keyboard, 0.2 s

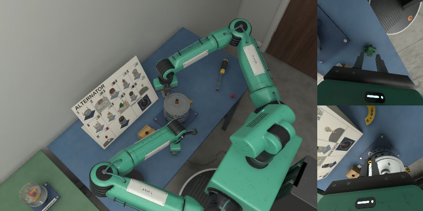R 12 1140 727, 0 100 0, 98 0 22, 9. L 51 1246 476, -1 100 -1, 4 -1 -100, 36. Camera 1306, -2 87 50, 100 2 0

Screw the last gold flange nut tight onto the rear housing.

R> e23 x9
